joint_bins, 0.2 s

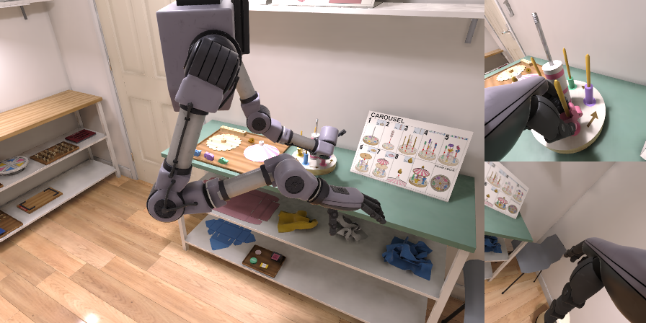R joints -28 9 136 0 -50 -1, 380 -302 306, 36 -12 -92, 93 13 35, 96, tips 15 -12 123, 26 105 124, 5 106 125, -16 106 122, -40 102 103. L joints 14 1 53 -44 -76 142, 465 410 86, 32 20 -92, 51 -86 -1, 25, tips 15 -27 124, 22 -67 126, 5 -66 125, -11 -40 66, -27 -38 59. Torso joints 730. Base. Camera 120 -934 885, -3 85 -52, 100 1 -4

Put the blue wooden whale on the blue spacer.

128 128 128 128 128 128 255 128 128 128 128 128 128 128 128 128 128 128 128 128 128 128 125 127 136 127 124 125 67 128 128 128 128 128 127 128 128 128 128 128 128 128 128 128 128 128 128 128
